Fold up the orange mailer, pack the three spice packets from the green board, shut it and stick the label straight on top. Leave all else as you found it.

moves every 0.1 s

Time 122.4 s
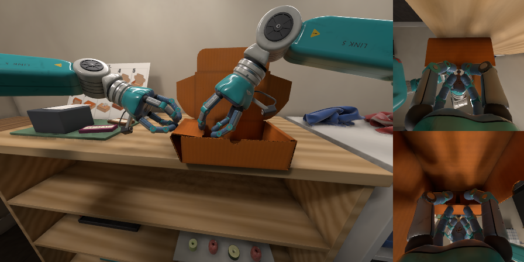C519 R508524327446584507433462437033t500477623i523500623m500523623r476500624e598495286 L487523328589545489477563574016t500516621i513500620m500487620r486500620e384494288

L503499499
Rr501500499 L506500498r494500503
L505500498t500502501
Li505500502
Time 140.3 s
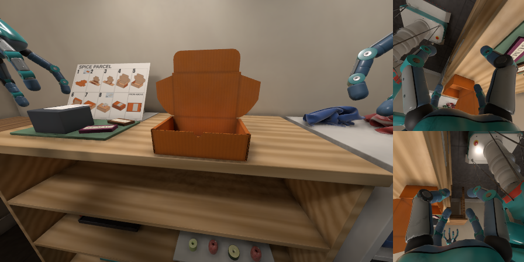C519 R556504285456590505431470435047t500470623i530500623m500530623r470500623e640478250 L415505313529596496414527543102t500558623i558500623m500442623r442500623e361454257

L437496478498487515500
R501499500 L438496479499487514500
L439494478500487514500
L443493479500488513500
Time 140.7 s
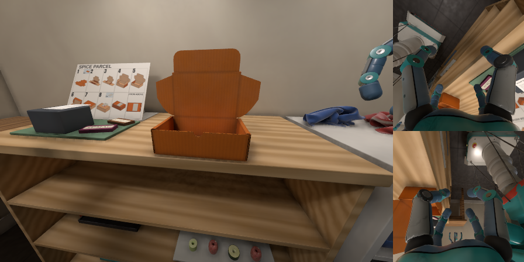C519 R557504285457590505431470434047t500470623i530500623m500530623r470500623e641477249 L388504304508600499403508524102t500558623i558500623m500442623r442500623e358450239

L452494483501490511500
L472496490500494507500
hold
hold
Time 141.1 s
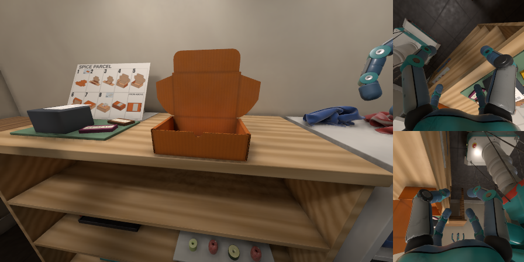C519 R557504285457590505431470434047t500470623i530500623m500530623r470500623e641477249 L378503300500600499401500517103t500558623i558500623m500442623r442500623e357448231

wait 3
L500498500
hold
L500498500
L500499500
hold
hold
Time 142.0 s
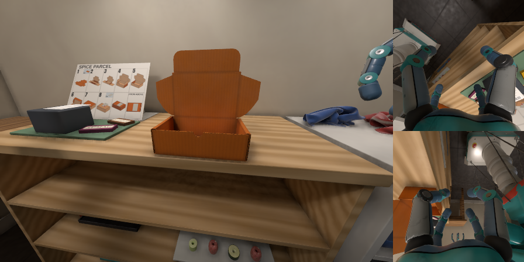C519 R557504285457590505431470434047t500470623i530500623m500530623r470500623e641477249 L378503301500600499402500517103t500558623i558500623m500442623r442500623e357448231

B499500504
B495500515
B489500531
R499497497 L499497496501500500500 B484500547
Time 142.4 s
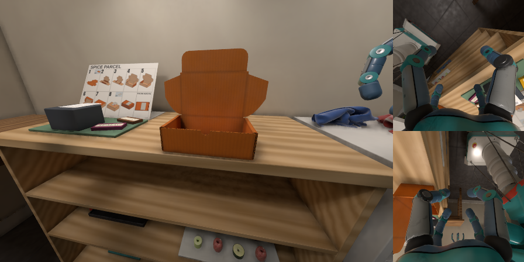C519 R557504285457590505431470434047t500470623i530500623m500530623r470500623e641477247 L378503301500600499402500517103t500558623i558500623m500442623r442500623e358448234

R499498498 L499498497 B481501558
B478502568
R499499501 L500499500 B476503576
L500498498 B476504582
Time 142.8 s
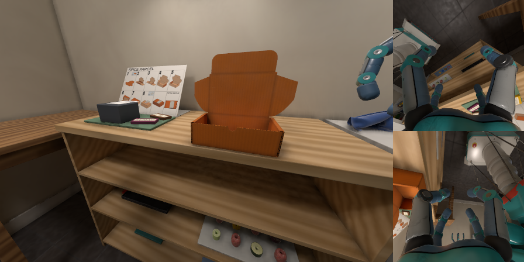C519 R556504285457590505431470434047t500470623i530500623m500530623r470500623e641477248 L378502300500600500402500517103t500558623i558500623m500442623r442500623e358448235

B478505583
L499499500 B481506581
B485508569
B490509552
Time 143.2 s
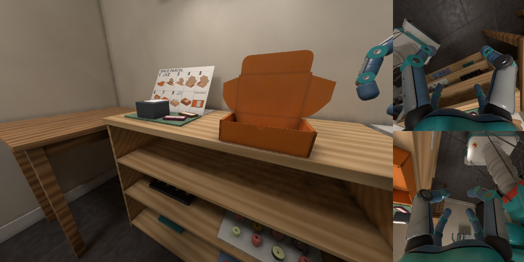C519 R556504285457590505431470434047t500470623i530500623m500530623r470500623e641477248 L377502300500600500402500517103t500558623i558500623m500442623r442500623e358448233

L501499501 B498510535
R500499500 L501500502 B510511522
L501500503 B525511511
R501499501 B540510496
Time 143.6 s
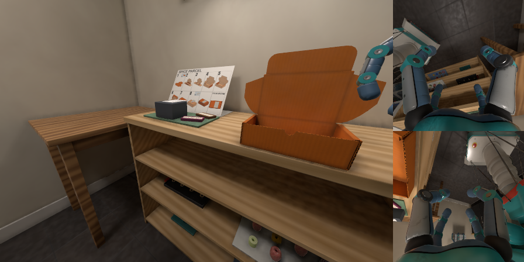C519 R556503285457590505431470434047t500470623i530500623m500530623r470500623e641477247 L378503301500600500402500517103t500558623i558500623m500442623r442500623e358448230

R502500502 L502499504 B550508490
B555507493
B555507493
B548507491
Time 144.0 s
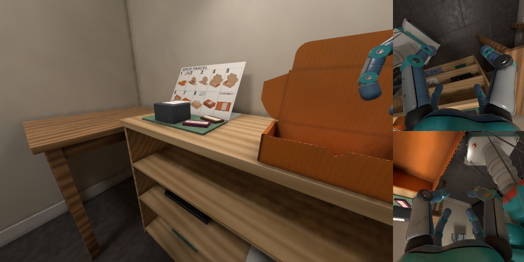C520 R557504285457590504431470434047t500470623i530500623m500530623r470500623e640477245 L378503301500600500402500517103t500558623i558500623m500442623r442500623e357448229

B537507487
B522507483
hold
hold
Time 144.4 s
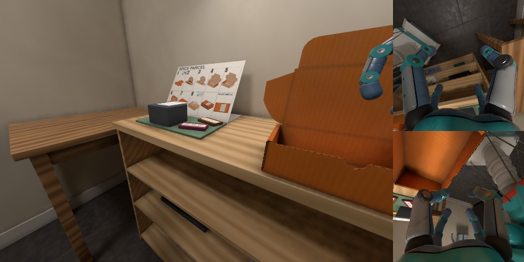C519 R557504285457590505431470434047t500470623i530500623m500530623r470500623e640477249 L378502301500600500402500517103t500558623i558500623m500442623r442500623e357448231

hold
hold
hold
hold
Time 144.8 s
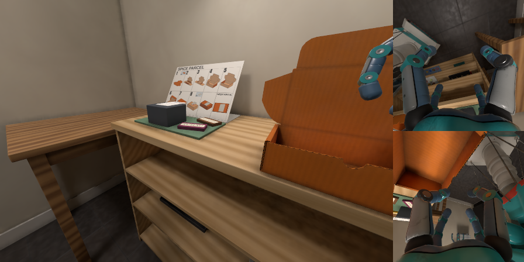C519 R557504285457590505431470434047t500470623i530500623m500530623r470500623e641477249 L378502301500600500402500517103t500558623i558500623m500442623r442500623e357448231

hold
hold
hold
B500500500
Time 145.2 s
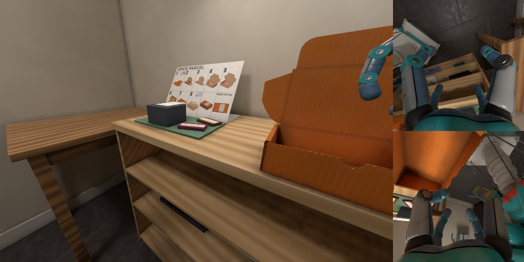C519 R557504285457590505431470434047t500470623i530500623m500530623r470500623e641477249 L378503301500600500402500517103t500558623i558500623m500442623r442500623e357448231

B500500497
B501500492
R500499500 B502500481
B502499470
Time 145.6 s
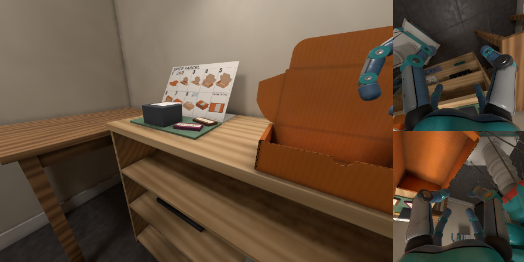C519 R556504285457590505431470434047t500470623i530500623m500530623r470500623e640477251 L378503301500600500402500517103t500558623i558500623m500442623r442500623e357448230

L501499500 B501499460
R501498499 B501498452
B501497445
B501496437
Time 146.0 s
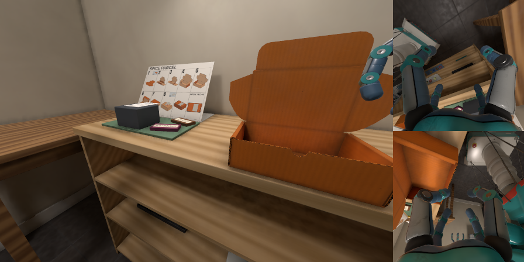C519 R557504285457590505431470434047t500470623i530500623m500530623r470500623e640477252 L378503301500600500402500517103t500558623i558500623m500442623r442500623e357448228

R500499499 L500498500 B501494431
B501492427
B501490423
L501499500 B501488421
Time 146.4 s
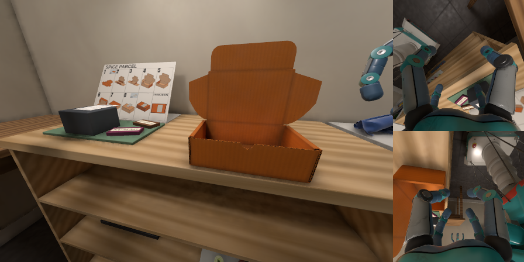C519 R557504285457590505431470434047t500470623i530500623m500530623r470500623e640477253 L378503301500600500402500517103t500558623i558500623m500442623r442500623e357449227

B500486422
R501499500 B499484425
B499482427
B499479429
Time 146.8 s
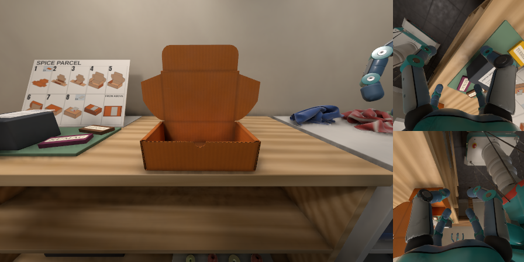C519 R557504285457590505431470434047t500470623i530500623m500530623r470500623e640477252 L378503301500600500402500517103t500558623i558500623m500442623r442500623e357449228

B499477433
B499475437
B500473441
L500498499 B501471446
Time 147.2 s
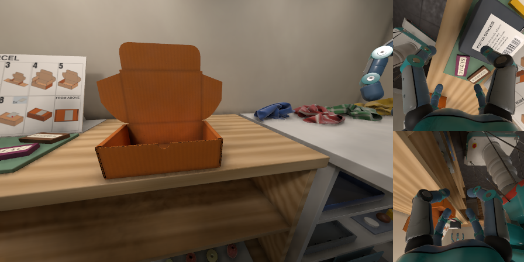C519 R557504285457590505431470434047t500470623i530500623m500530623r470500623e640477251 L378503301500600500402500517103t500558623i558500623m500442623r442500623e357449229

B502469453
B503468462
B504467473
B504466486
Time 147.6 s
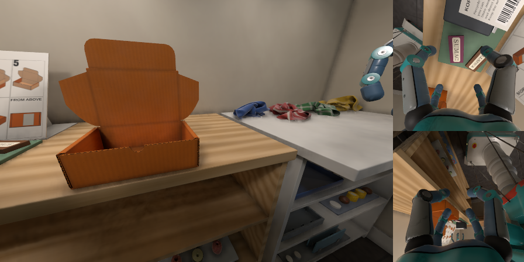C519 R557504285457590505431470434047t500470623i530500623m500530623r470500623e641477248 L378503301500600500402500517103t500558623i558500623m500442623r442500623e357448231

R499498500 L499499498
hold
hold
hold
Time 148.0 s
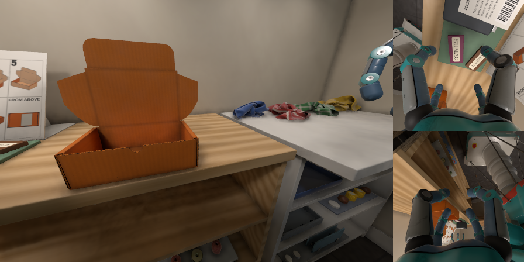C519 R557504285457590505431470434047t500470623i530500623m500530623r470500623e641477248 L378503301500600500402500517103t500558623i558500623m500442623r442500623e357448231

hold
hold
L502517495 B500500500
L504536492500499500500
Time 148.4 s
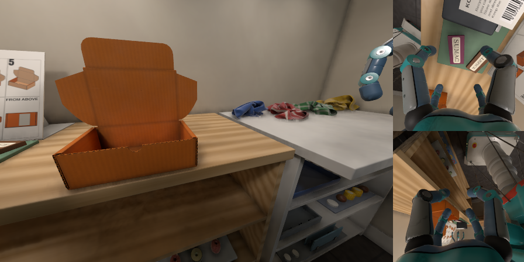C519 R557504285457590505431470434047t500470623i530500623m500530623r470500623e641477249 L379509300500600500402500518103t500558623i558500623m500442623r442500623e357448230

L505543491
R498499501 L500541495500499500500
R498499502500499500500 L499525496500499500500
L499507496
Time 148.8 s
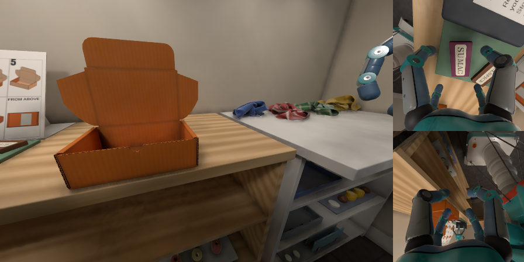C519 R556504285457590504431470434047t500470623i530500623m500530623r470500623e640477249 L379522297500600499401500516103t500558623i558500623m500442623r442500623e357449231

R501499497 L501499499
R501499499500501500500
R501499500 L501498502
R501498499
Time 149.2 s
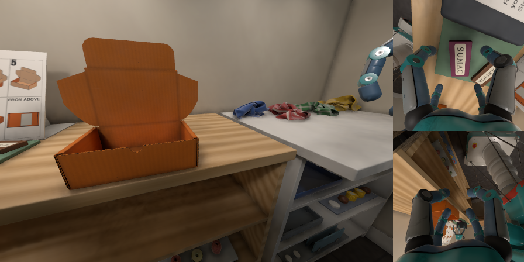C519 R557504285457590505431470434047t500470623i530500623m500530623r470500623e641477249 L380523298500600500401500516103t500558623i558500623m500442623r442500623e357449232

L500500500t500496500i496500500m500504500r503500500
R500498499 L500514502500501500500t500491500i489500501m500510501r510500501
L499527503500502500500t500497500i497500500m500503500r503500500
L499526502t500492500i488500500m500512500r512500500
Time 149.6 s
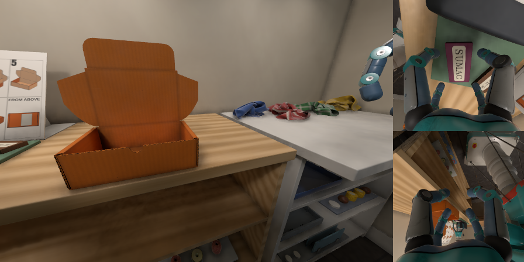C519 R557504285457590505431470434047t500470623i530500623m500530623r470500623e641477248 L379531299500600499402500517091t500552623i552500623m500448624r448500624e357451235

L500520500t500502500i503500500m500498500r498500500
L501515499
L500512499i506500500
L500506499m500497499
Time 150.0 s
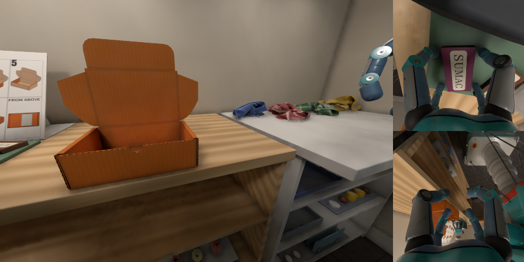C519 R557504285457590505431470434047t500470623i530500623m500530623r470500623e641477249 L379536299500600500402500517093t500554623i553500623m500448624r447500624e356453237

hold
hold
Lm500498500
Li502500500m500499500
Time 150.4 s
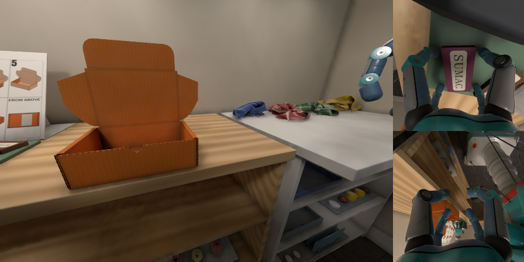C519 R557504285457590505431470434047t500470623i530500623m500530623r470500623e641477249 L379536299500600499402500517095t500554623i553500623m500446623r446500623e356453238

L500501499r499500499
L499498499
Li502500501
L500498499
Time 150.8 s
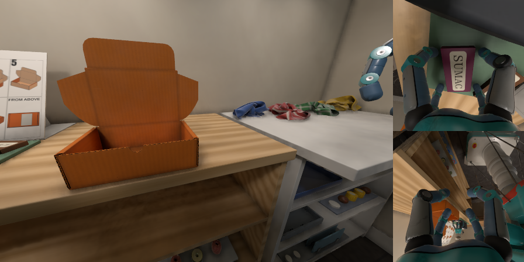C519 R557504285457590505431470434047t500470623i530500623m500530623r470500623e641477248 L379536299500600499402500517095t500554623i555500623m500446623r446500623e357453237

hold
Lt500492500i491500500m500509500r510500501
Lt500488500i489500500m500512500r513500501
Li489500500m500512500r513500500
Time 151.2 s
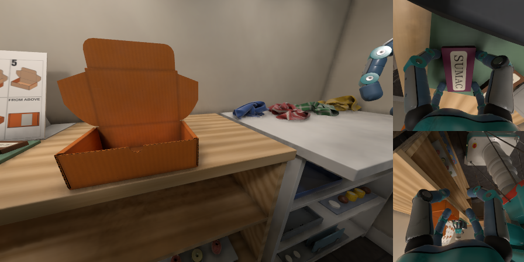C519 R557504285457590505431470434047t500470623i530500623m500530623r470500623e641477248 L379536299500600499402500517078t500545624i548500623m500454623r454500623e357453237

Lt500494500i488500500m500512500r512500500
Lt500497500i488500500m500499500r499500500
Lt500505499i495500499m500506499r506500499
Lt500499499i490500498m500513498r514500497
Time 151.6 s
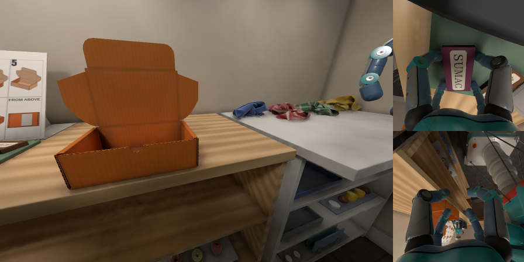C519 R557504285457590505431470434047t500470623i530500623m500530623r470500623e641477248 L380536299500600499402500517076t500546623i543500623m500457623r456500623e357452237

Lt500494499i485500498m500519497r520500496
Lt500491499i488500498m500516497r518500496
Lr518500497
Li490501499m499515498r518501497
Li490501499m499515498r518501497
Li490501499m499515498r518501497
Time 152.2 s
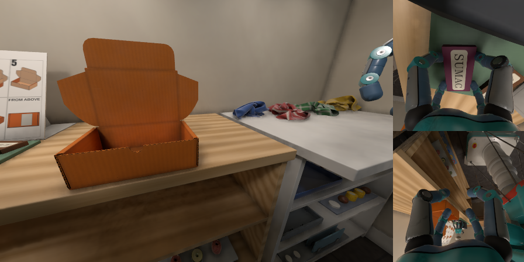C519 R557504285457590505431470434047t500470623i530500623m500530623r470500623e641477248 L380536299500600500402500518073t500544623i541500623m500458623r458500623e357452237

L500493499t500493500i489501499m498516497r517501497
L500484499i489502499m498516497r517501497
L501468499501501500500i489502498m498516497r517502497
L502449499501503500500t500493499i489502498m498516497r518502497
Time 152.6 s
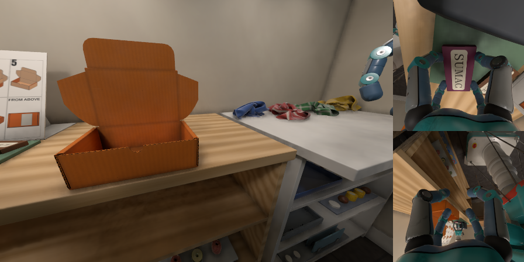C519 R557504285457590505431470434047t500470623i530500623m500530623r470500623e641477248 L380529299500600500402500518073t500544623i541500623m500458623r458500623e357451234

L513445499500504500500i489502498m498516497r518502497
L532455500499505500500i489502498m497516497r518502497
L549471502499505500500i489503498m497516497r518502497
L559485503500505500500i489503498m497515497r518503497
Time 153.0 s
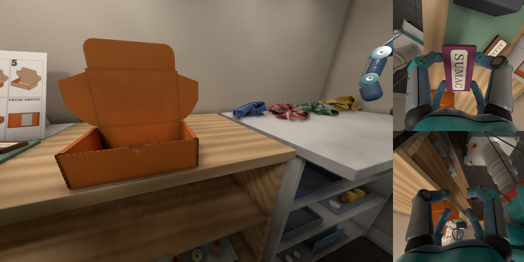C519 R557504285457590505431470434047t500470623i530500623m500530623r470500623e641477249 L392511299500600500403500525072t500544623i541500623m500458623r458500623e357450236

L562494502500504500500i490503498m497515497r518503497
L563497502500504500500i490503498m497515497r518503497e510509550
L563498504500504499500i490503498m497515497r518503496
L563498505500504499500i490503498m496515497r518503496
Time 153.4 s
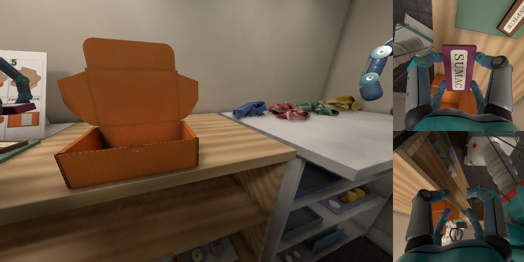C519 R557504285457590505431470434047t500470623i530500623m500530623r470500623e641477248 L419509301499600500405499531072t500544623i541500623m500458623r458500623e362454258

L563501507500505500500i490503499m496515497r518503497
L561503510500505500500i490503499m496515497r518503497
L560506514500504499500i490503499m496515497r518503497e544508553
L559509517500504499500i490503498m496514497r518503496
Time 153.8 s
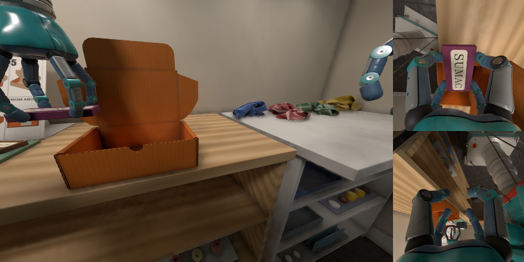C519 R557504285457590505431470434047t500470623i530500623m500530623r470500623e641477248 L446511306500600500407500537072t500544623i542500623m500458623r458500623e378458283

L556515519500504500500i490504498m496514497r518503496
L553523520500505500500t500492499i491504499m496514498r518504497
L540535517501505500500i491504499m496514498r517504497
L520549511501505499500i491504499m496514498r517504497
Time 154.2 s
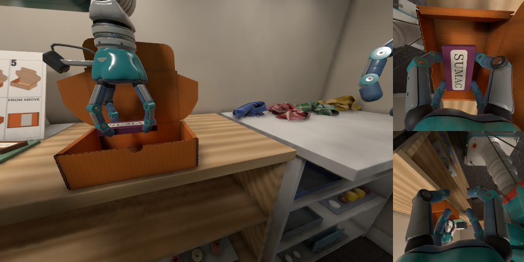C519 R557504285457590505431470434047t500470623i530500623m500530623r470500623e641477248 L468523314499600500410499544072t500544623i542500623m500458623r458500623e398466299

L506547506i491504499m496514498r518504497
L500529502i491504499m495514498r518504497
L499513500501501500500i491504499m495514498r518504497
L499506499i491504499m495514498r518504497
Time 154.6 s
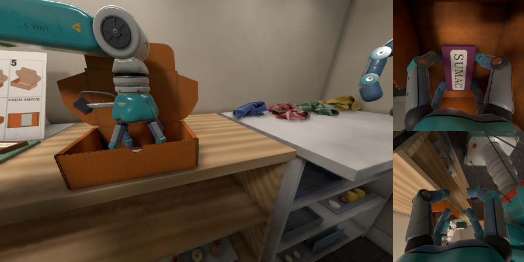C519 R557504285457590505431470434047t500470623i530500623m500530623r470500623e641477248 L470537316500600500411500546072t500544623i542500623m500458623r458500623e400475300

L500502499i491504499m495514498r517504497
L500500499i491504499m495514498r517504497
Li491504499m495514498r518504497
Li492504499m495514498r518504497
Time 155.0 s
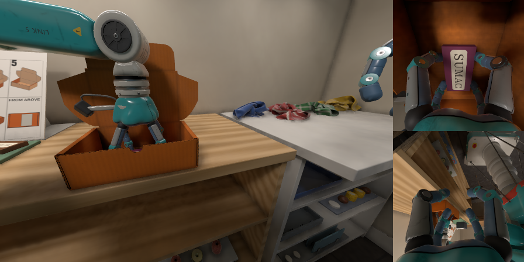C519 R557504285457590505431470434047t500470623i530500623m500530623r470500623e641477248 L470538316500600500412500547072t500544623i542500623m500458623r458500623e400475300

Li492505499m495513498r517504497
Lt500496500i496502500m497507499r509502499
Lt500501500i500500501m500501500r501500500
Lt500502500i501500500m500499500r499500500
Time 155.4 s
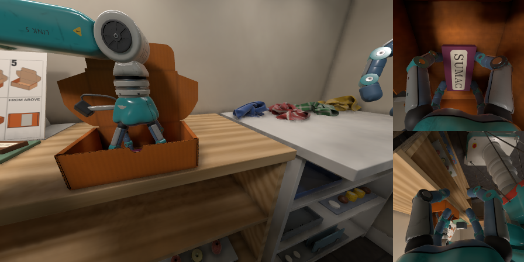C519 R557504285457590505431470434047t500470623i530500623m500530623r470500623e641477248 L470538316500600500412500547074t500545623i542500623m500457623r457500623e400475300

Lt500503500i503500500m500497500r498500500
Lt500503500i505500500m500496500r497500500
Lt500505500i508500500m500494500r494500500
Li509500500m500494500r494500500
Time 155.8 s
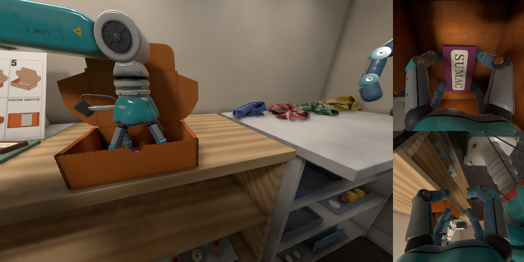C519 R557504285457590505431470434047t500470623i530500623m500530623r470500623e641477248 L470538316500600500412500547082t500549623i544500623m500454623r453500623e400475300

Lt500502500i509500500m500494500r496500500
Li508500501r499500500
Lt500499500m500496501
L499488498m500499501
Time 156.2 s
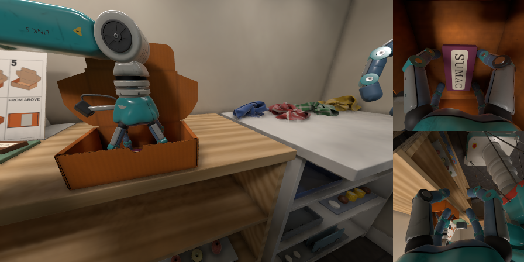C519 R557504285457590505431470434047t500470623i530500623m500530623r470500623e641477248 L470538316500600500412500547089t500551623i550500623m500448623r450500623e400475300

L499467498i505500500m500502500
L500453497i499500500
L501455494i497500500
Re500500500 L488464490499501500500t500508500i504500500m500493500r492500500e488477492
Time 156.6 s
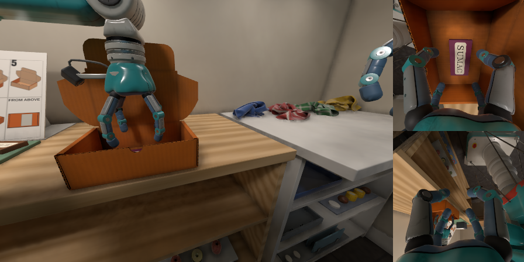C519 R557504285457590505431470434047t500470623i530500623m500530623r470500623e641477248 L470522315500600501412500547087t500550623i553500623m500450623r450500623e400467299

L465474484499503500500
L448480480500504500500
L442483479500504500500
L442485482500505500500
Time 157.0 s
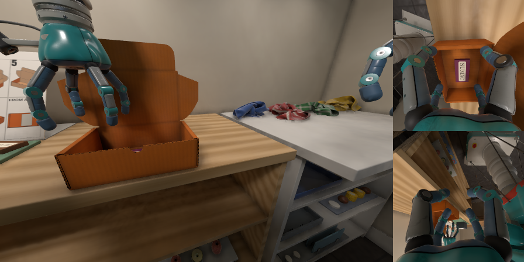C519 R557504285457590505431470434047t500470623i530500623m500530623r470500623e641477248 L451513307500600500414500551102t500558623i557500623m500443623r442500623e381460287

L442487486500505500500m500499500
L440489492499505500500
L439493499499505501500
L438496505500504501500
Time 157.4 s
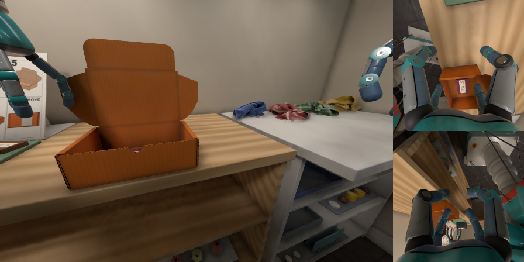C519 R557504285457590505431470434047t500470623i530500623m500530623r470500623e641477248 L425509304500600500418500558102t500558623i558500623m500442623r442500623e364456264

L438499510500504500500
L440501515500505500500
L441503520500505501500
L443505523501505501500
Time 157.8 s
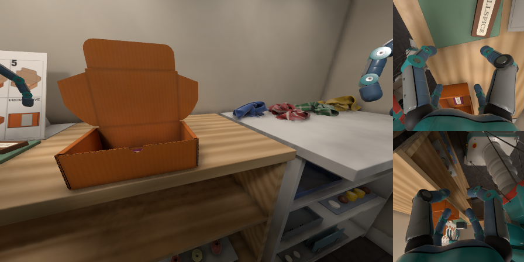C519 R557504285457590505431470434047t500470623i530500623m500530623r470500623e641477248 L398510310501600499422501563102t500558623i558500623m500442623r442500623e359454250

L445508526501505501500
L452516525500505501500
L463530521500505501500
L476529514501504501500
